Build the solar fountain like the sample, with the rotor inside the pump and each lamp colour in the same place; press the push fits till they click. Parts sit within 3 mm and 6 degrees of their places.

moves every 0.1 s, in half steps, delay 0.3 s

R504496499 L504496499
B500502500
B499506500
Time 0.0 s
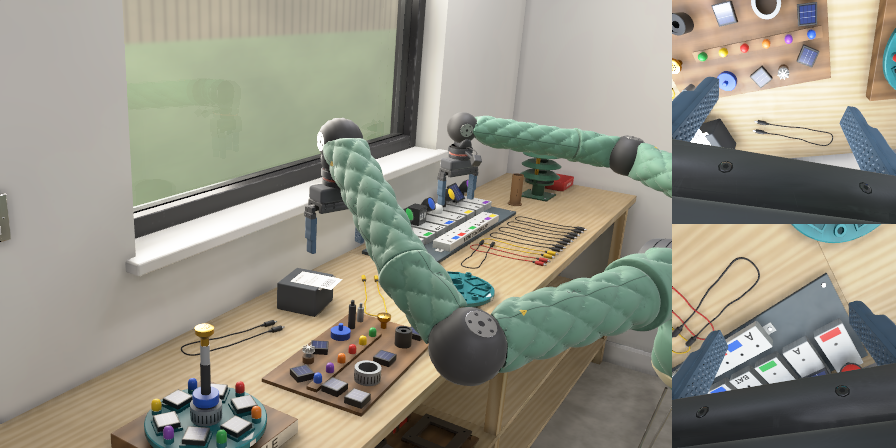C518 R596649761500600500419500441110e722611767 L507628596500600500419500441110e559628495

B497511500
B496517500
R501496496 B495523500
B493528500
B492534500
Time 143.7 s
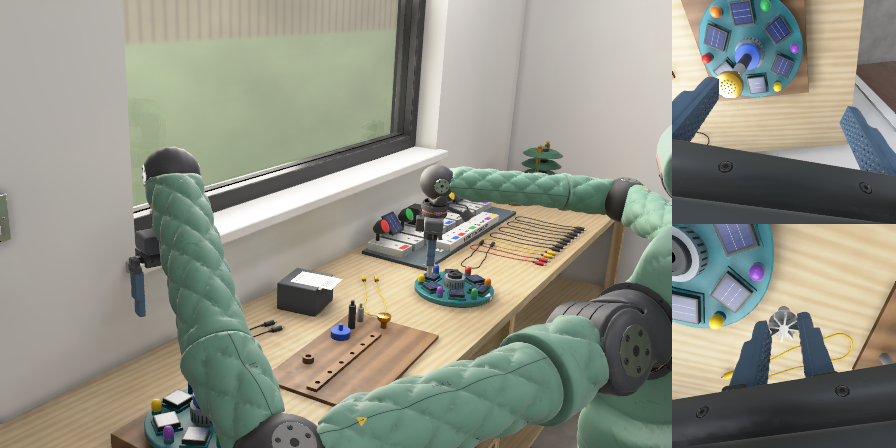C518 R572672694500600500487500401025e696626701 L442628520500600500419500441110e494628419

R563518566
R545522547
R524516525
hold
hold
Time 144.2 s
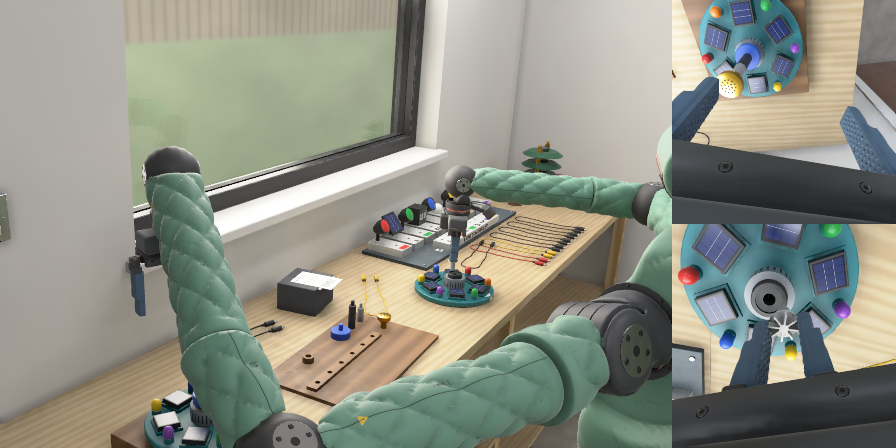C518 R590677714499600500487500401025e715628701 L442627520500600500419500441110e494628419

hold
hold
R502500499
R502506499
R502508499
R502510499
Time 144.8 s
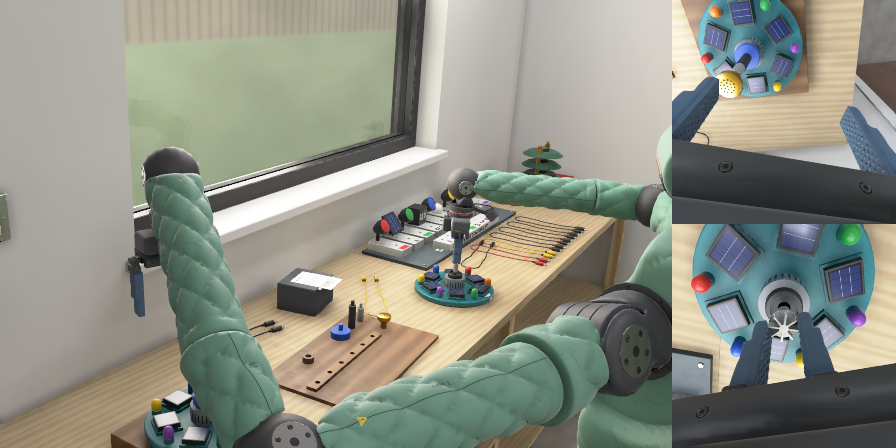C518 R592679716500600500487500401025e718629701 L442628520500600500419500441110e494628419

R502508499
R502510499
R502508501
R502510501
R502510499
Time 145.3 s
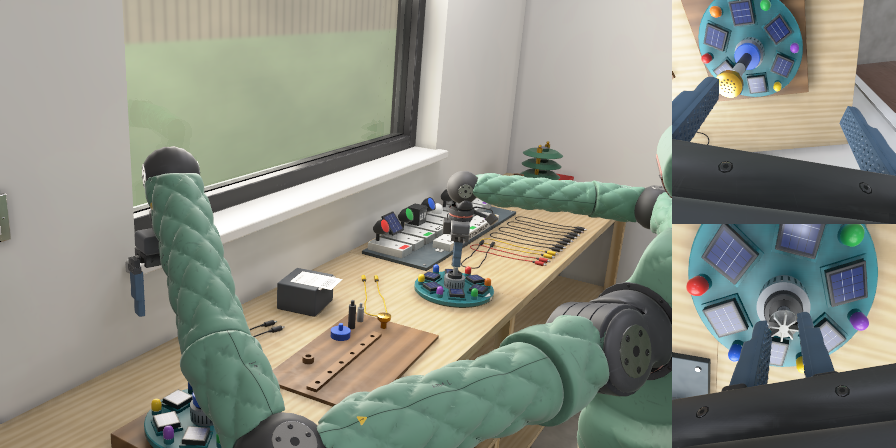C518 R592681716500600500487500401025e718631701 L442628520500600500419500441110e494628419

R502510499
R502510499
R502510501
R502510501e487504501
R502508499e487502501
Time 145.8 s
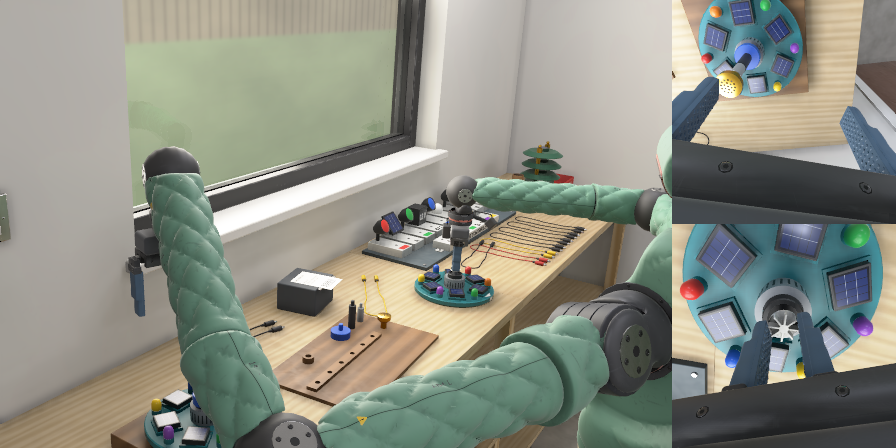C518 R592684716500600500487500401025e718632701 L442628520500600500419500441110e494628419

R502504499
hold
R502500501
hold
hold
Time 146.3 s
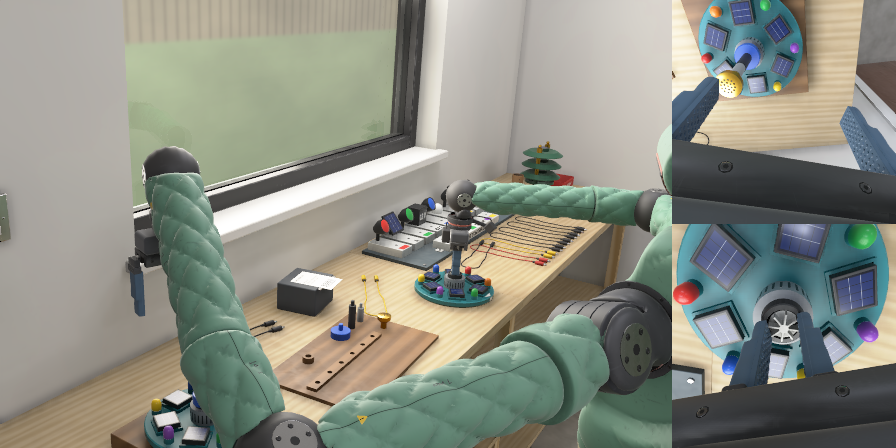C518 R591687716500600500487500401025e718633701 L442628520500600500419500441110e494628419

R502498499
R502496499500500500511
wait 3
R502492499
R496474493
R486454484
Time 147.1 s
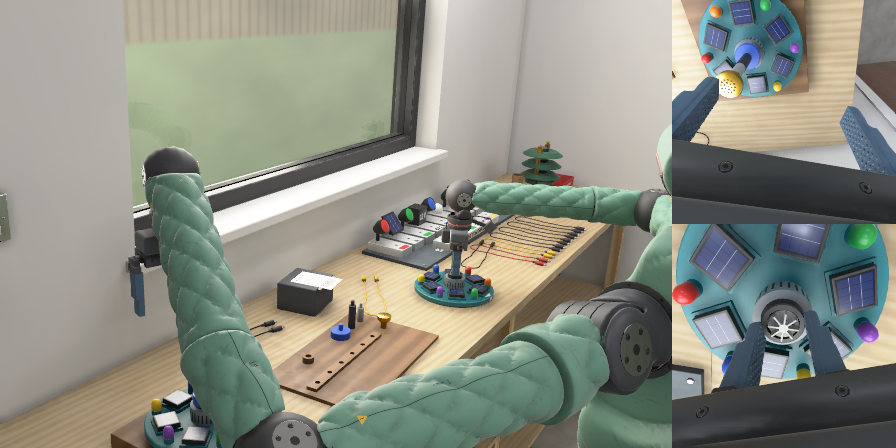C518 R591687716500600500487500401036e718633701 L442628520500600500419500441110e494627419

R464438464
R447434444500498500523e435474503 Le497488505
R437438434e422472504
R432442430500500500500e415474500
R432450430e414480498
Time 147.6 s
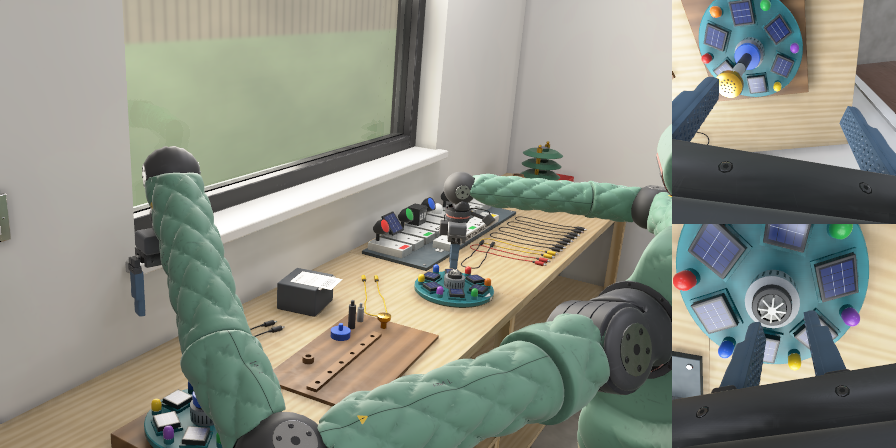C518 R588679713500600500487500401036e714630701 L442628520500600500419500441110e494628419

R430452428
R430458428
R425460424
R427468425e407482485
R427472425
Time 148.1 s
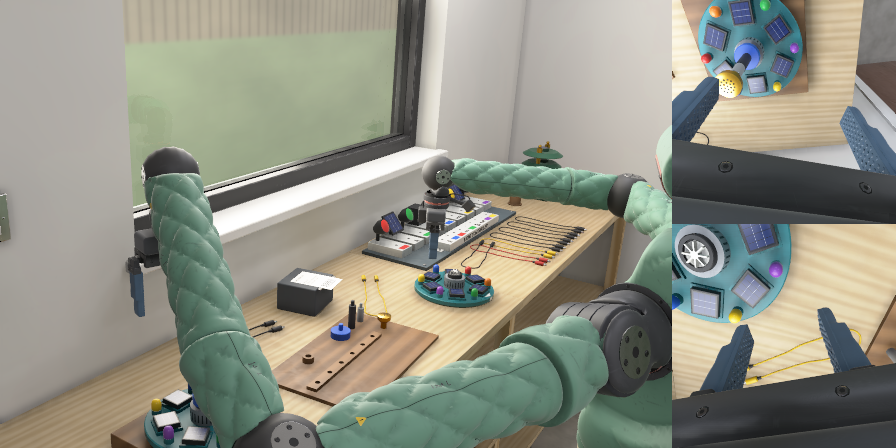C518 R570666695500600500487500401059e696623701 L442628520500600500419500441110e494628420

R426474422
R424478422
R424488422
R422494421e397498466
R424504422e400498463
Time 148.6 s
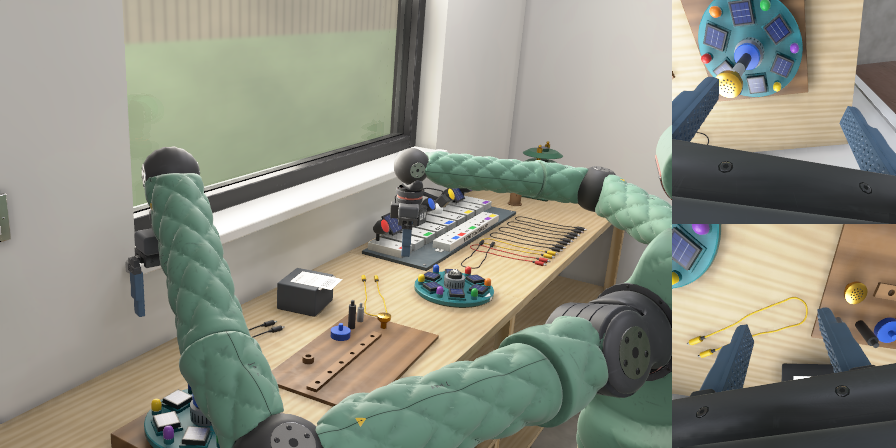C518 R550658676500600500487500401059e674618698 L442628520500600500419500441110e494628419

R426510422e401502459
R427528423e407520459
R430538430e414528458
R440558438e423536461
R450574447e435540464
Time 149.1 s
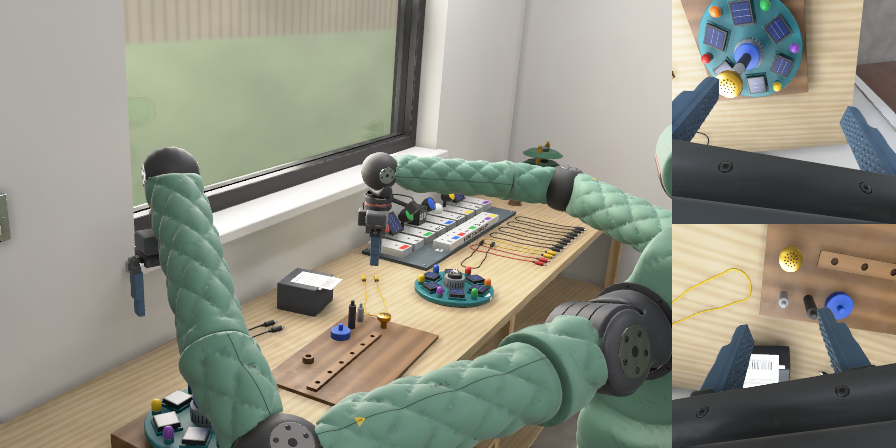C518 R532658658500600500487500401059e651617690 L442628520500600500419500441110e494628419

R463590461
R476594475
R488580484
R498558493
R502528499
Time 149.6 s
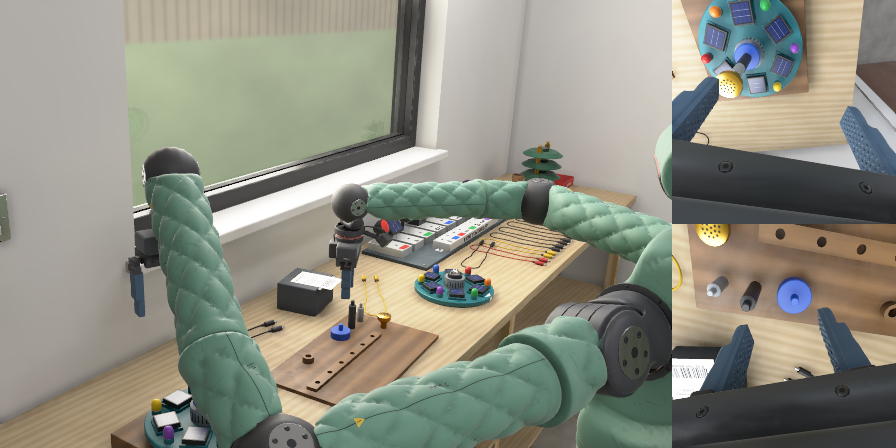C518 R514675641500600500487500401059e634625682 L442628520500600500419500441110e494628420

hold
hold
hold
hold
hold
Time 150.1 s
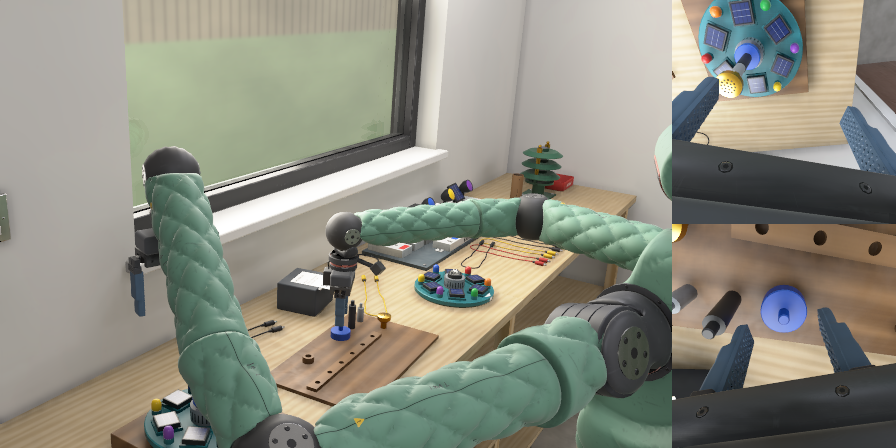C518 R512688639500600500487500401059e632633680 L442628520500600500419500441110e494628420

R504496501
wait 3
R502514499
R502530499e490516491
R502540499
R502536501
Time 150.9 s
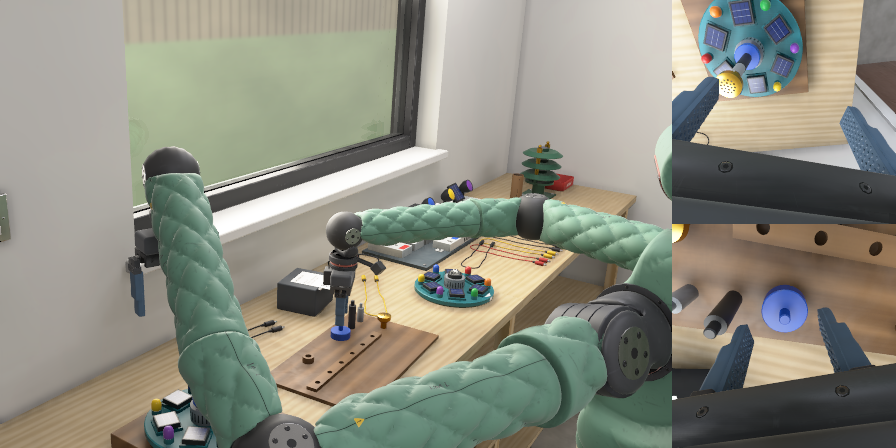C518 R512688639500600500487500401059e633633680 L442628520500600500419500441110e494628420

R502532499
R502518501
R502508499
hold
hold
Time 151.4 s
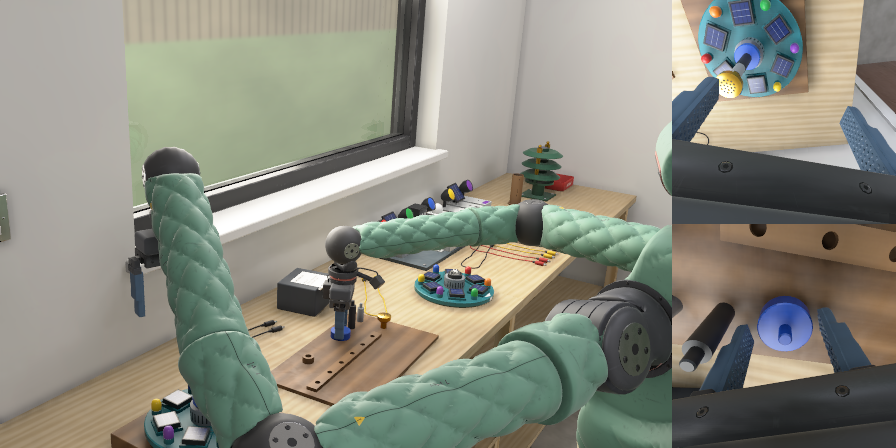C518 R512697639500600500487500401059e633637680 L442628520500600500419500441110e494627419

R502496499502500501460
R502496499502500501460
R502496499500500500460
R504496501499500502490
R504492501499500502490
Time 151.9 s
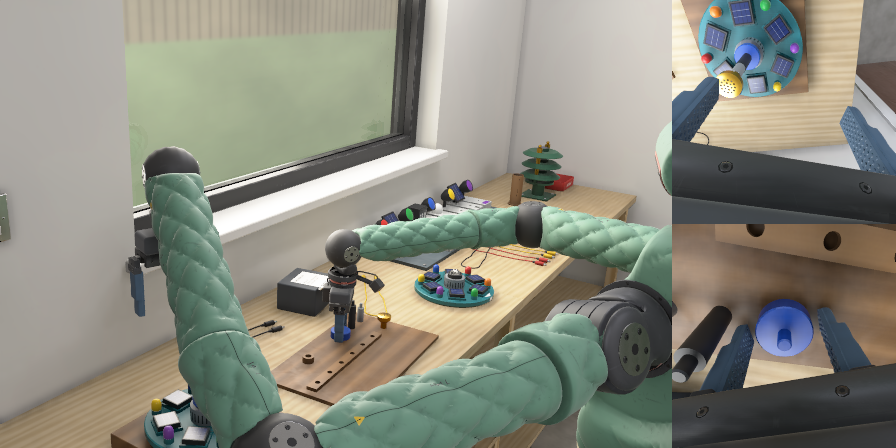C518 R512699639500600500487500401053e632638680 L442628520500600500419500441110e494627419

R502470501500500500490
R502440501
R504408499e487458494
R509390505e494446500
R530396527e517450513
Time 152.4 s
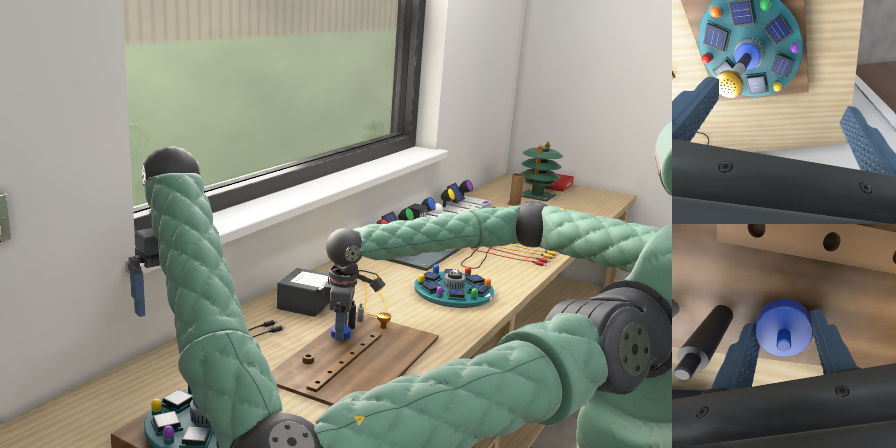C518 R512697639500600500487500401047e633637680 L442628520500600500419500441110e494627419

R555422550e544470528
R572444571e563478535
R584468580e573492538
R588486581e581506538
R586490581e581508536
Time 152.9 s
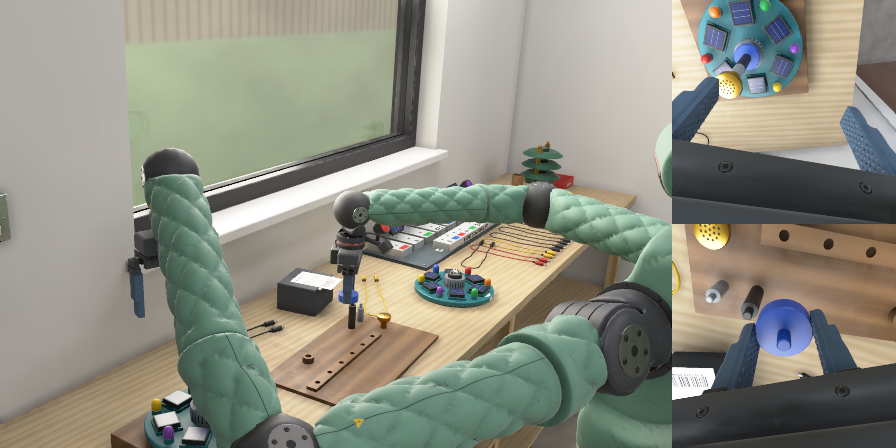C518 R517674644499600501487500401047e638625684 L442628520500600500419500441110e494627419

R586498581e581504530
R586500581
R588504581
R586504583
R586510581e582510518
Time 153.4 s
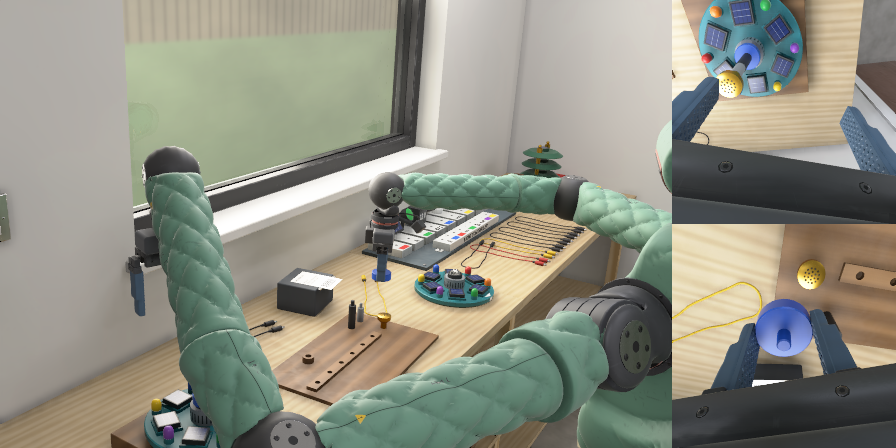C518 R538670665499600500487500401047e662623694 L442628520500600500419500441110e495627419

R586512581e579506515
R586512581e580506511
R584512580
R586514581
R586518581
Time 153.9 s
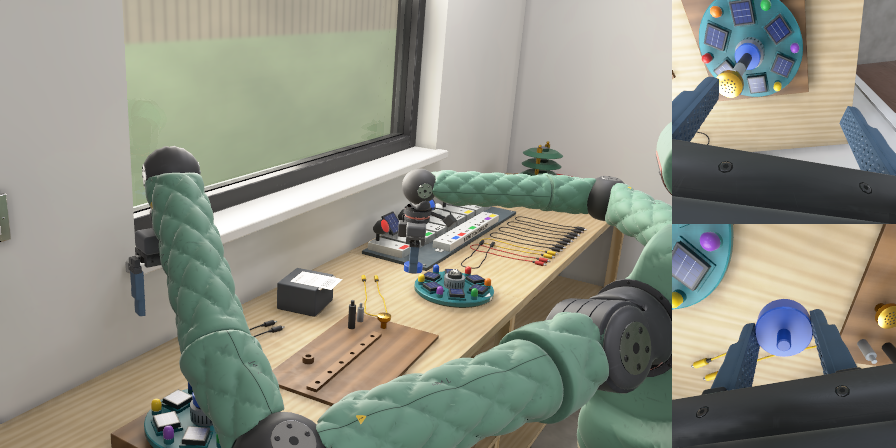C518 R560673686499600500487500401047e686625700 L442628520500600500419500441110e494627419

R582518580e570514500
R581520577e565506499
R568518564
R550516546
R525508523
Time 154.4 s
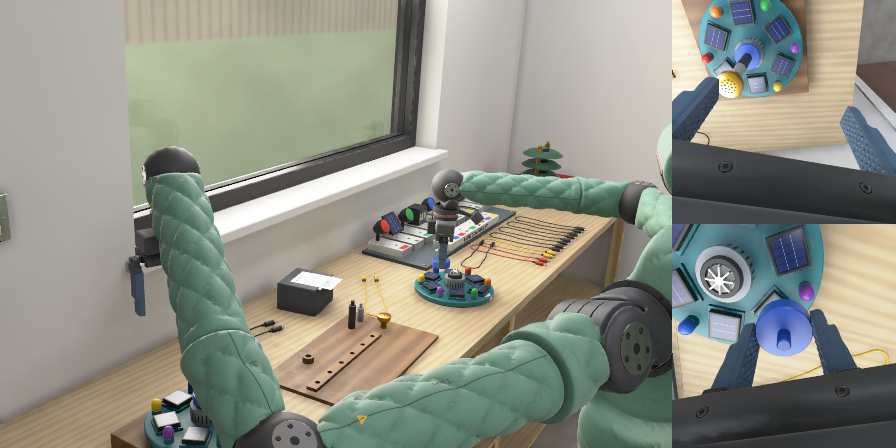C518 R581678706500600500487500401047e708628701 L442628520500600500419500441110e494627419

hold
hold
hold
R502508499
R502518499
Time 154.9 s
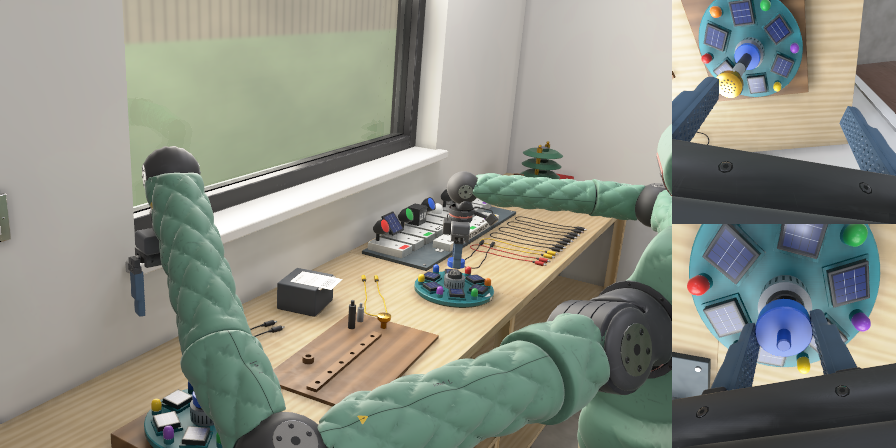C518 R592681717500600500487500401047e718629701 L442628520500600500419500441110e494628419

R502520499
R502514499
R502512499
R504514499
R504512499
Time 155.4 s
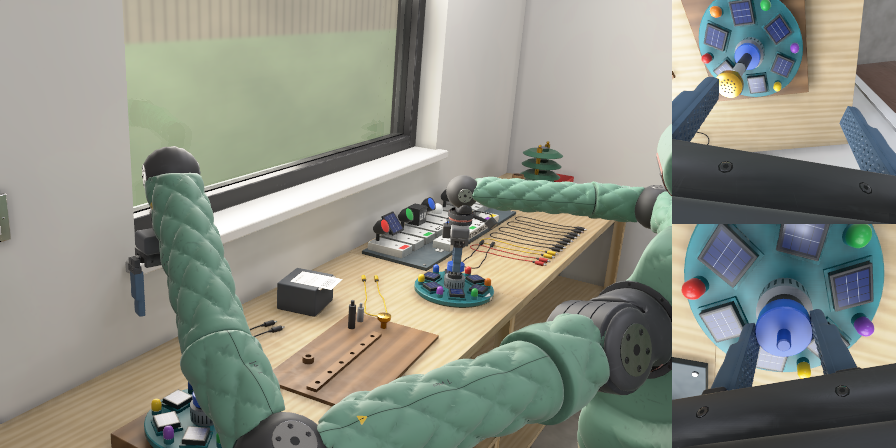C518 R592684716500600500487500401047e718630701 L442628520500600500419500441110e494628419

R502510499
hold
hold
R502502501
hold
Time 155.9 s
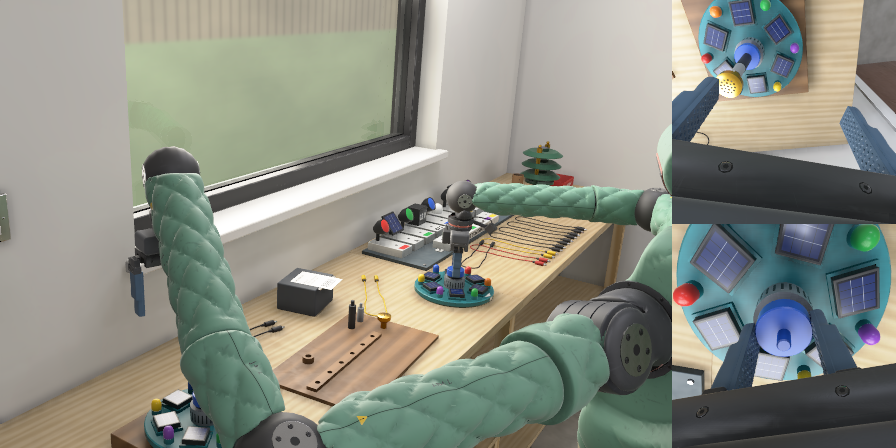C518 R592688716500600500487500401047e718632701 L442628520500600500419500441110e494628419

hold
R502508501
R502516499
R502520499
R502524499
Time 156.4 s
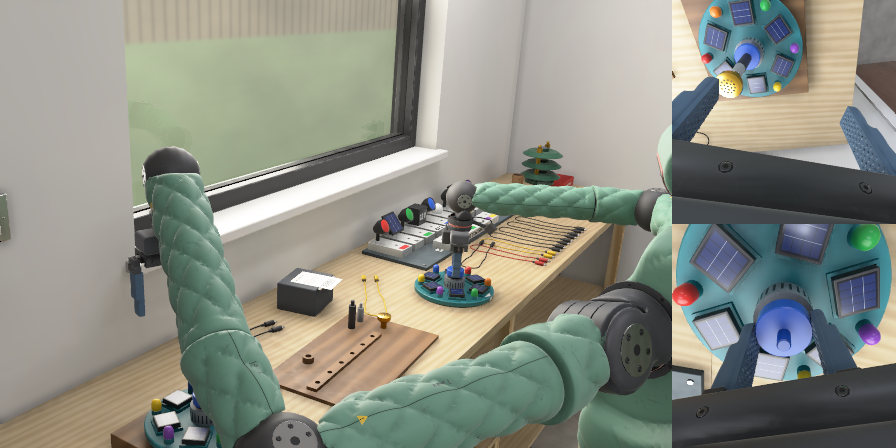C518 R592688716500600500487500401047e718632701 L442628520500600500419500441110e494627419

hold
hold
R502514501
R502504499
R502502499
R502500499500500500510
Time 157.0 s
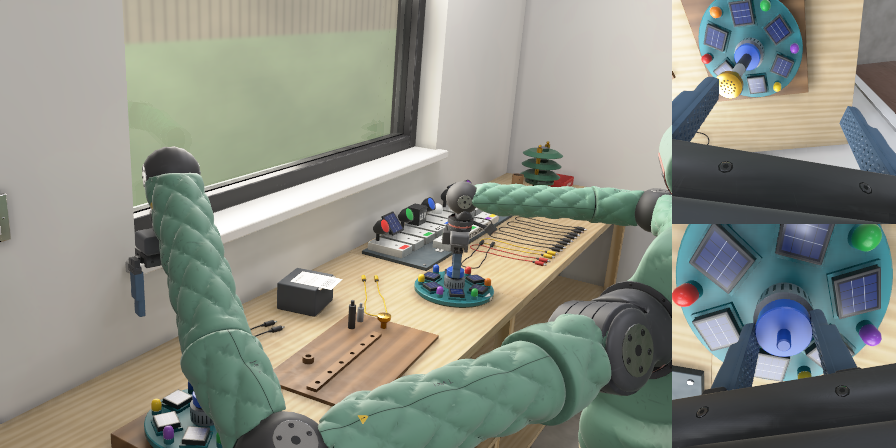C518 R592688716500600501487501401047e718633701 L442628520500600500419500441110e494627420

hold
hold
R502496499
R502490499
R502468499e489484501
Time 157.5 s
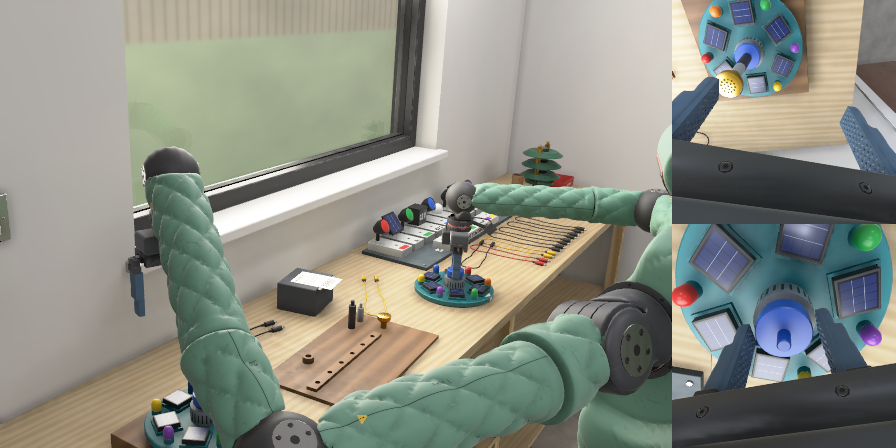C518 R592689716500600500487500401057e718633701 L442628520500600500419500441110e494627419

R497442495
R476426475
R453432452500500500474
R430442436e420478506
R422462427e413484502
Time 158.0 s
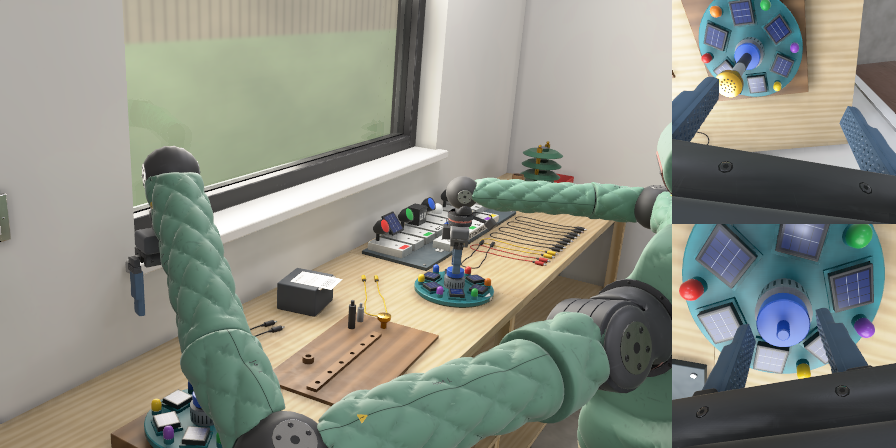C518 R591682716500600500487500401057e717629701 L442627520500600500419500441110e494627419

R419478423e405496499
R417484422e402496495
R418492420e401502492
R419496423e402504488
R417500422e398506485
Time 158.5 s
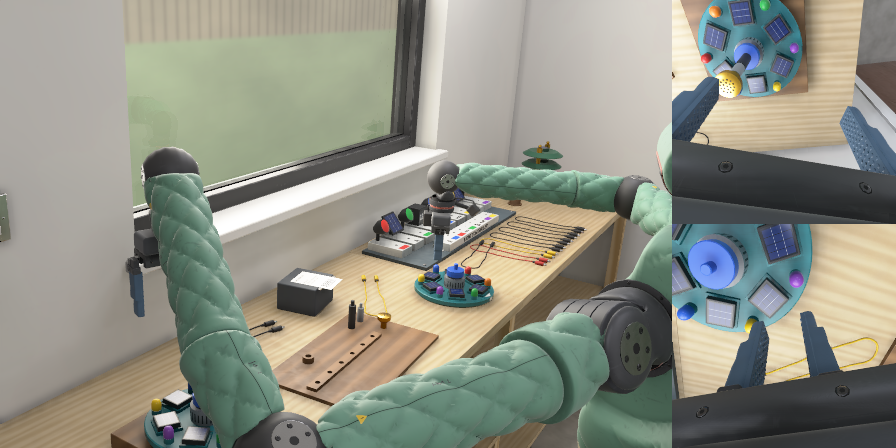C518 R574671701500600501487501401031e701624701 L442628520500600500419500441110e494627419

R417504422e396508480
R417506422e396508478
R419508423e398510473
R417508422e397508468
R417512422499500502500e398508464
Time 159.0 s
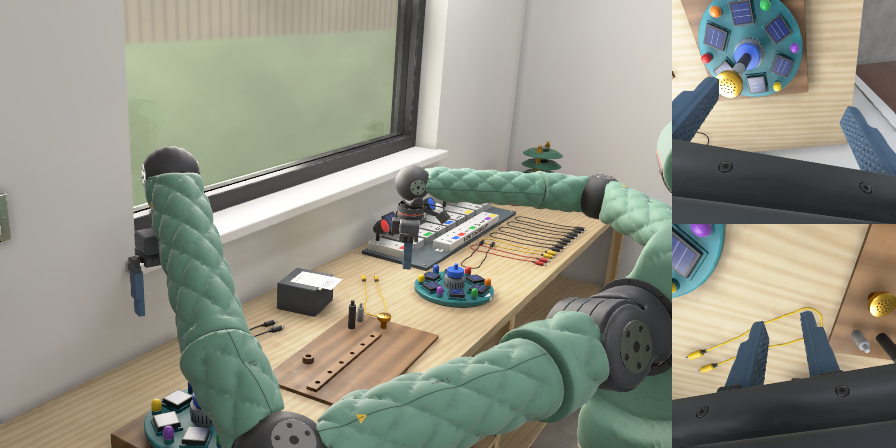C518 R551670680500600500487500401031e677624699 L442628520500600500419500441110e495627419

R419516423
R424518428
R439520440
R457518460
R479510478
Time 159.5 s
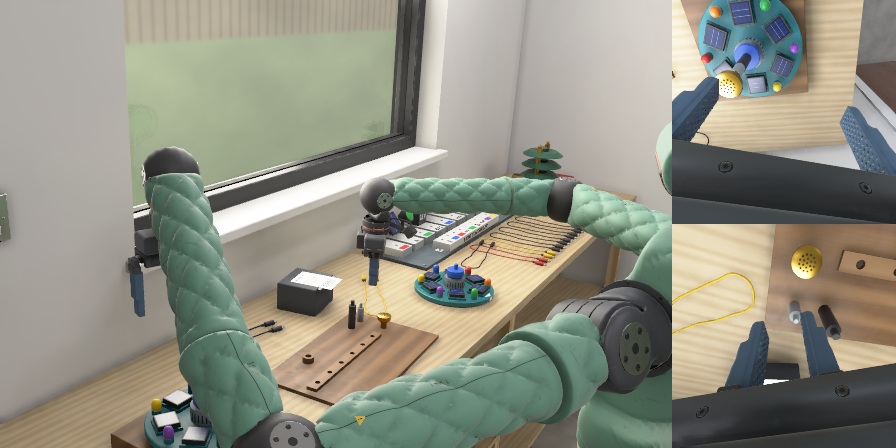C518 R529674660500600500487500401031e653625691 L442628520500600500419500441110e494627419

hold
hold
hold
R502522499
R502546501e488526493
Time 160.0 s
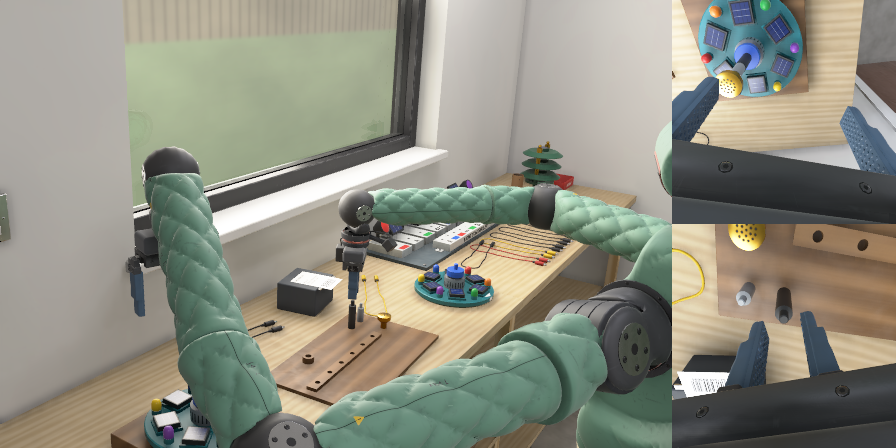C518 R519678651500600500487500401031e642628686 L442628520500600500419500441110e494627419

R502560501e489530493
R502554501
R502542499
R502528499
R504512499
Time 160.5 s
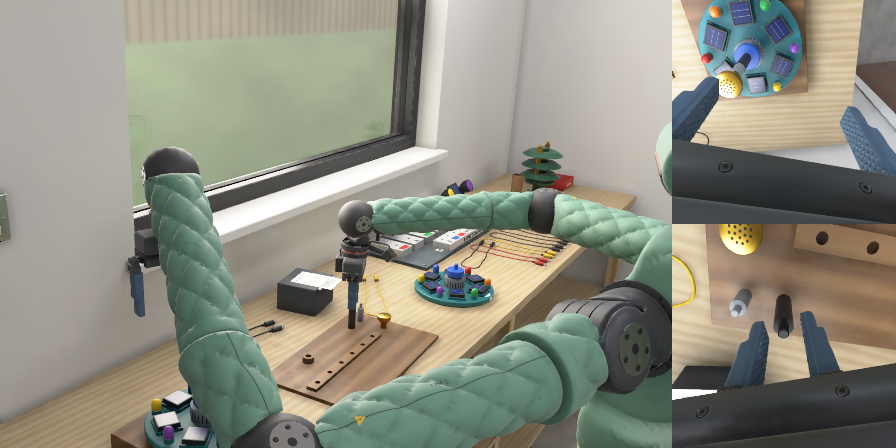C518 R519686651500600500487500401031e641631686 L442628520500600500419500441110e494627419

hold
hold
R502496501500500500470
hold
hold
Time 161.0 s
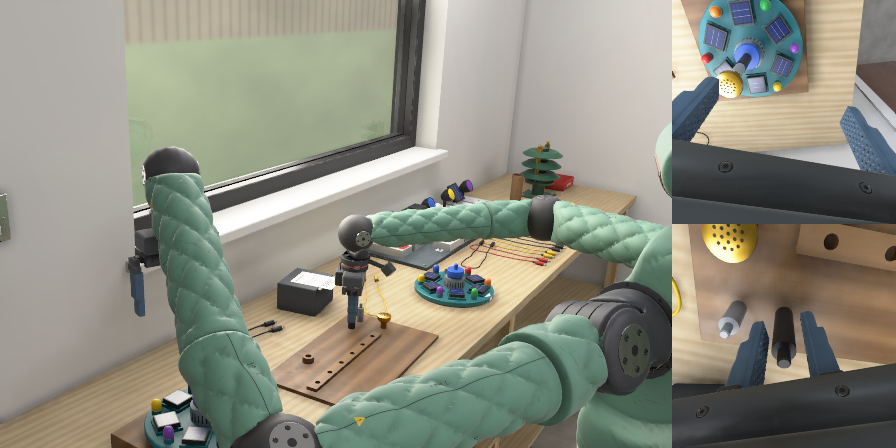C518 R519693651500600500487500401031e642635686 L442628520500600500419500441110e494627419

R502496499
hold
hold
R502492499
R502472501
R506446502
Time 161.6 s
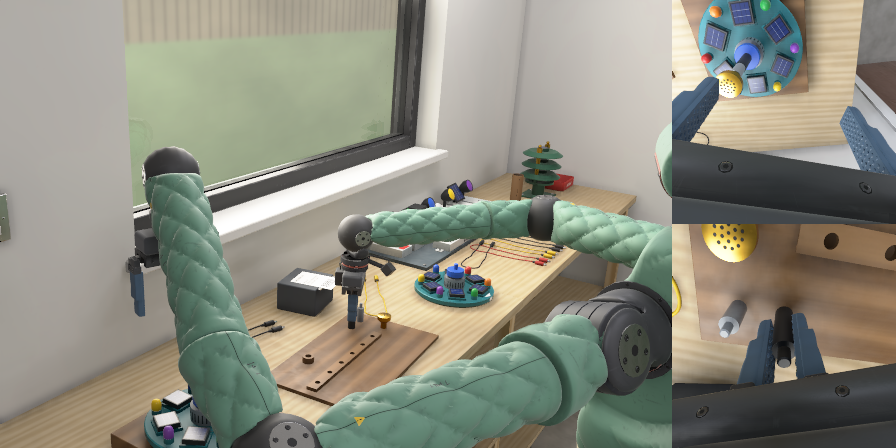C518 R519693651500600500487500401017e642635685 L442628520500600500419500441110e494627419

R516420510
R531412523e518456511
R548418544
R567436559
R578456566
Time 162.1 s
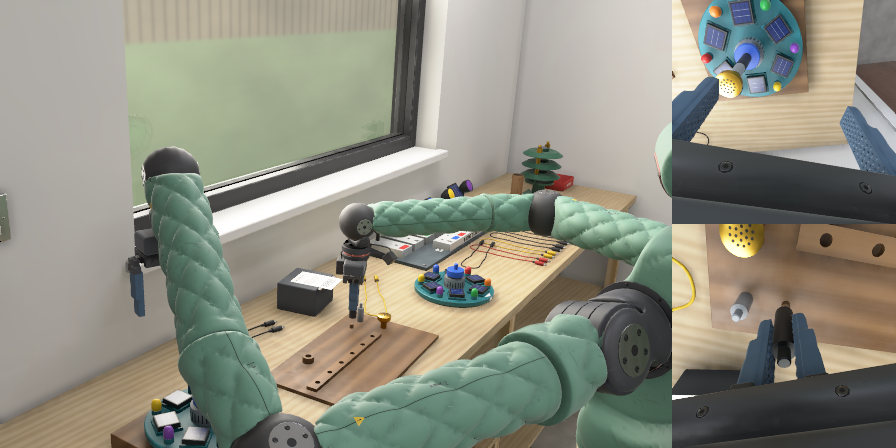C518 R520684652500600500487500401017e643631686 L442628520500600500419500441110e494627419

R581470569e571492529
R580478571e572494525
R582484572e570498523
R584496572e575508520
R584492574e578506519
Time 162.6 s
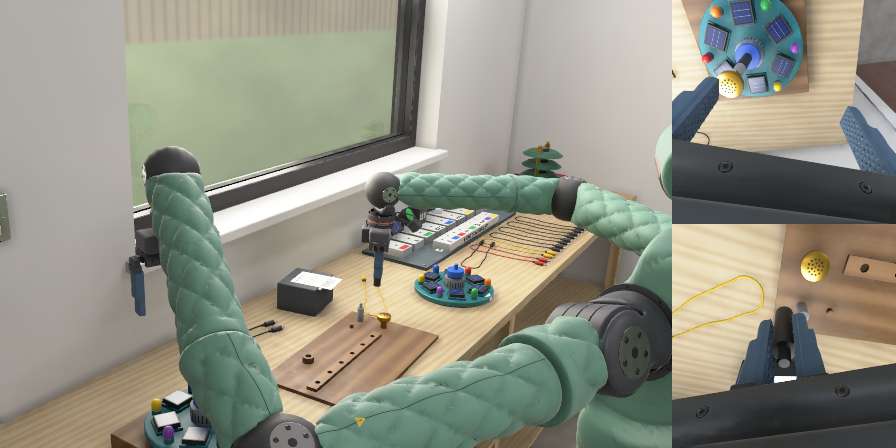C518 R536670666500600500487500401017e660624694 L442628520500600500419500441110e494627419

R586498575e574510516
R580496571e569504512
R583506570e570508508
R584506572e575508507
R582506572e569510506
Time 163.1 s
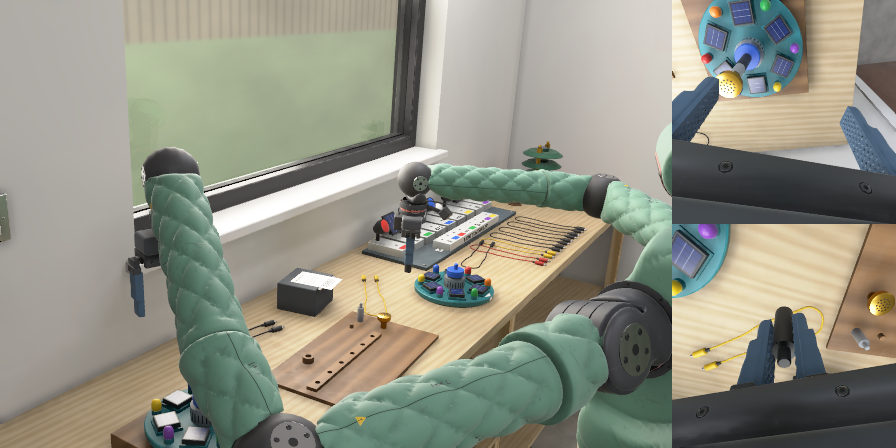C518 R557668685500600500487500401017e683623700 L442627520500600500419500441110e494627419

R582506572e567510503
R581512569e564510501
R577512568e558508499
R564508556
R547506540
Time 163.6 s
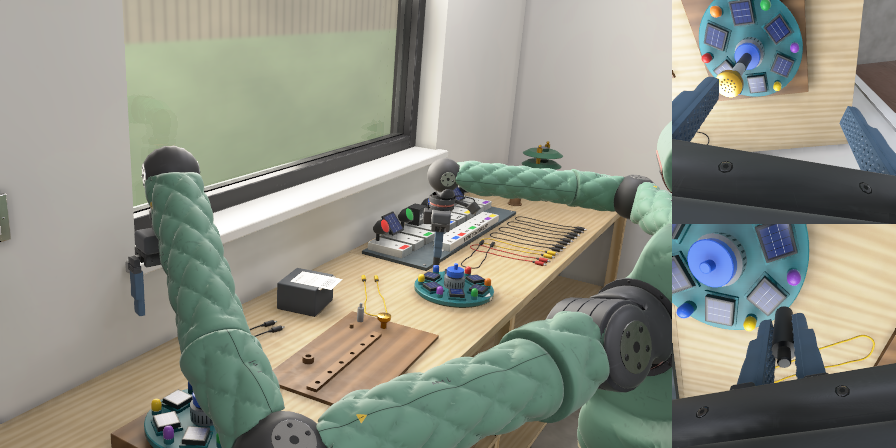C518 R578670704500600500487500401017e705624702 L442627520500600500419500441110e495627419

R526502519
hold
hold
R502496501
hold
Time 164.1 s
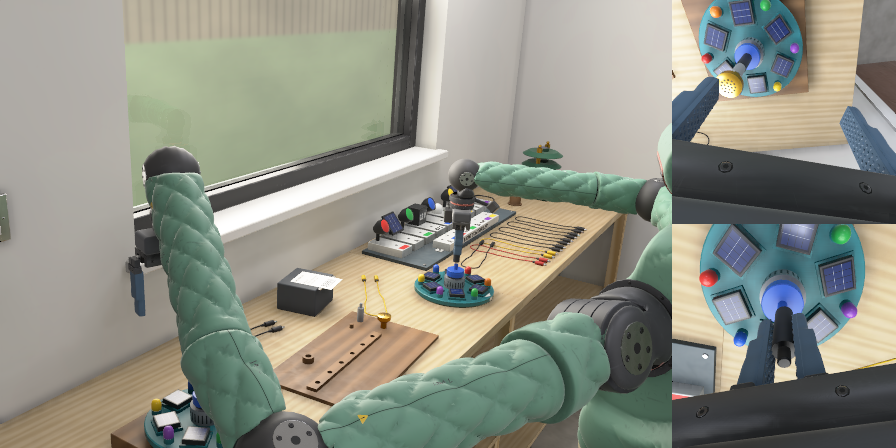C518 R592673716500600500487500401017e718626701 L442628520500600500419500441110e494627419

R504500501
R502504499
R502506499
R502508499
R502510501
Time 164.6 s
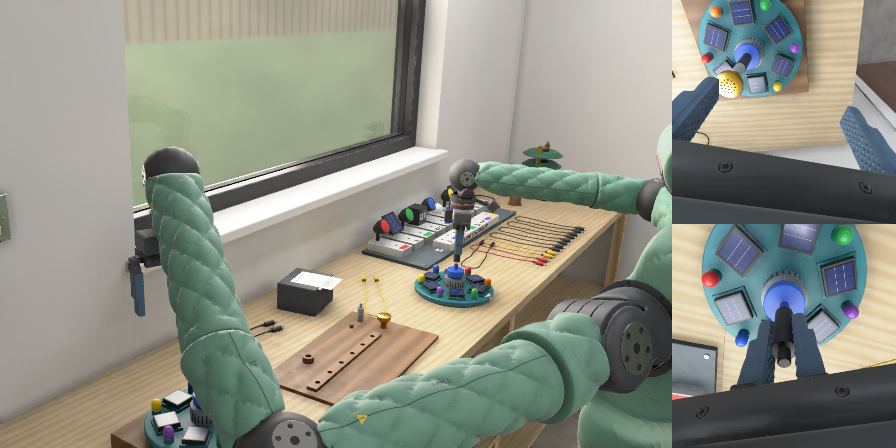C518 R592673716500600500487500401017e718626701 L442628520500600500419500441110e494627419

R502510501
R502510499
R504510499
R504510499
R502508501
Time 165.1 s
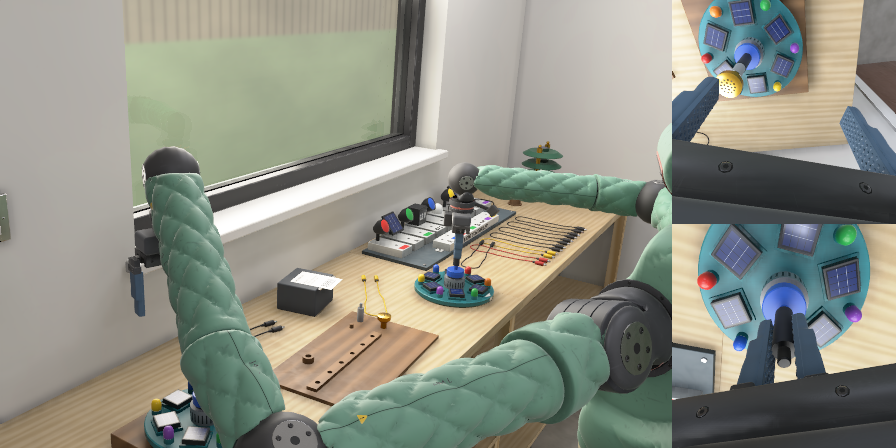C518 R592675716500600500487500401017e718627701 L442628520500600500419500441110e494627419

R502506501
hold
hold
R502508499
R502514499
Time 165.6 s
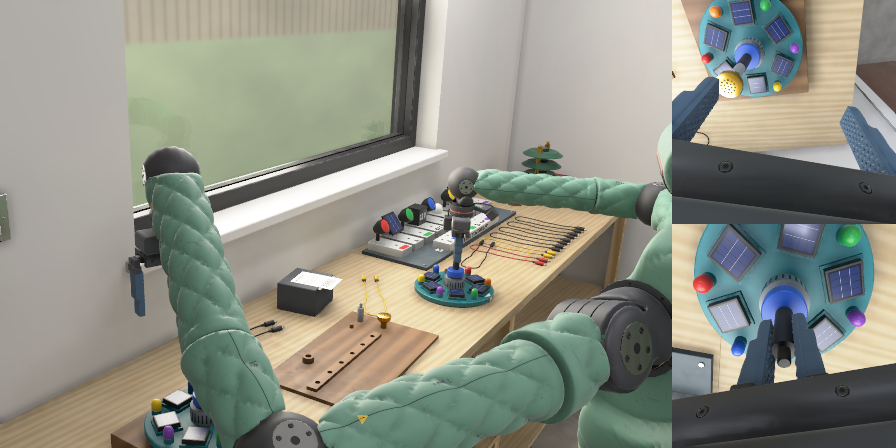C518 R592678716500600500487500401017e718628701 L442628520500600500419500441110e494627419

R502520499
R502524499
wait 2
R504514501
R504506501
R502502499
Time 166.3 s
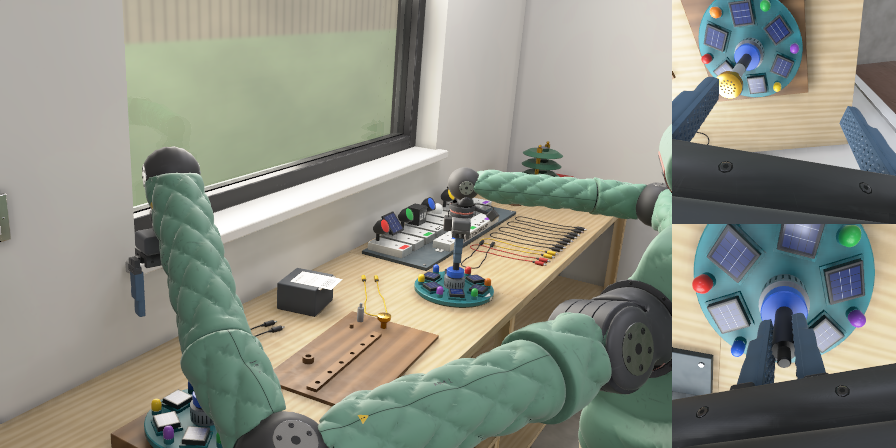C518 R592678716500600501487500401017e718629701 L442628520500600500419500441110e494627419

R502500499500500500510
hold
hold
hold
R504492499
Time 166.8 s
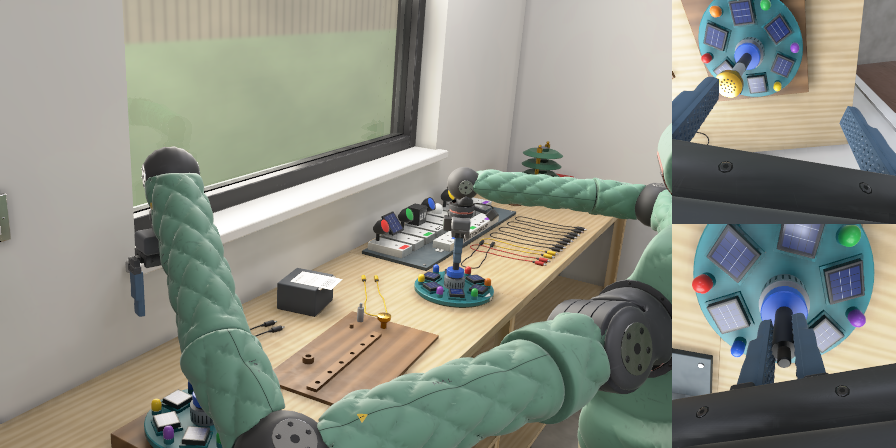C518 R592678716500600500487500401017e718629701 L442628521500600500419500441110e494627419

R504468499e489484501
R502440499e487470503
R495414495
R484408483500500500503
R455432461
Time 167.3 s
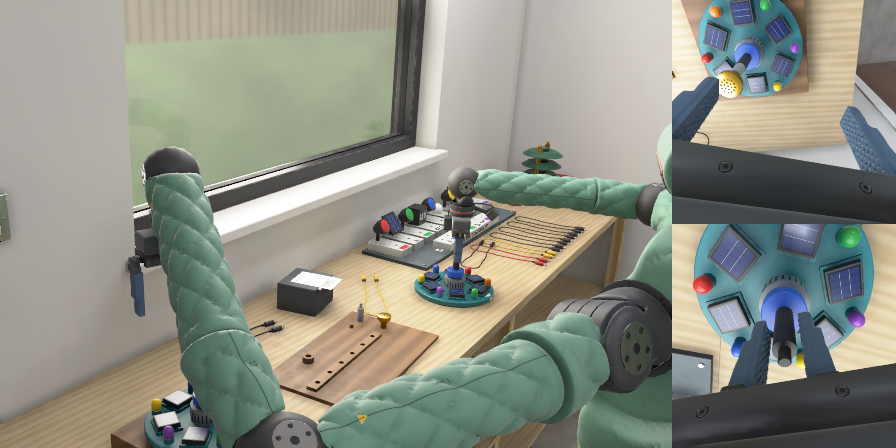C518 R592677716500600500487500401027e718628701 L442628520500600500419500441110e494627419

R428474437e418492503
R414504427e404500501
R410512424e399500498
R414516425
R417516424
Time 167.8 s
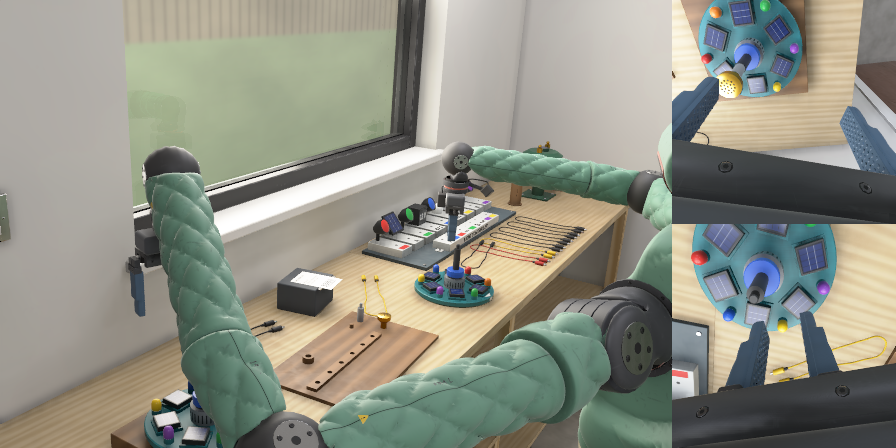C518 R583660709500600500487500401030e709621701 L442628520500600500419500441110e495627419

R416520426
R414524425e396516485
R416526428e399514481
R418528428e400516478
R418536426e399524475
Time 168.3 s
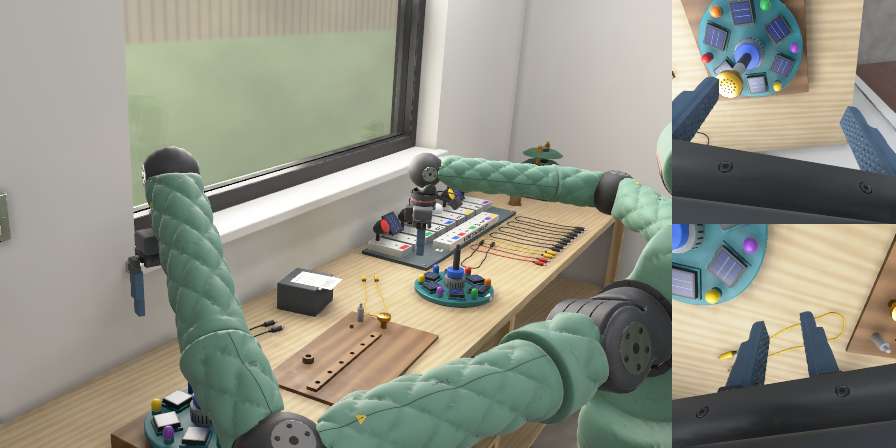C518 R560665690500600500487500401030e686622700 L442628520500600500419500441110e494627419

R418534428e399518469
R421536431
R426544435
R445546450
R465540470
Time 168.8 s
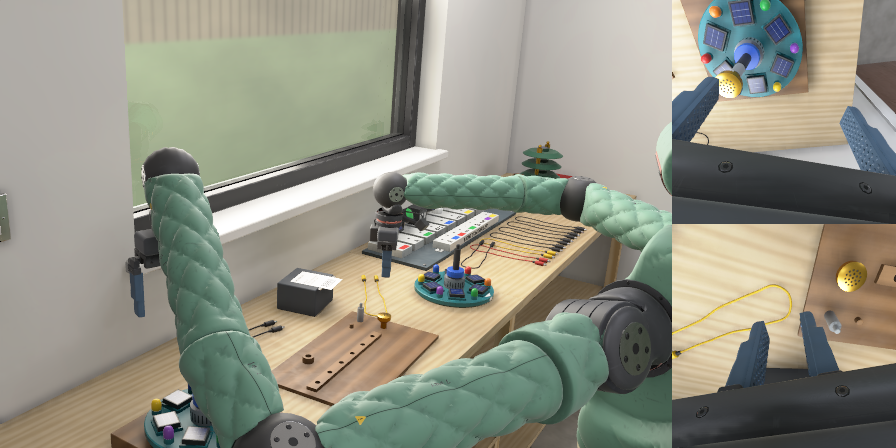C518 R540673673501600500487500401030e663625695 L442628520500600500419500441110e494627419

R487522486
R497506495
hold
hold
R502516501
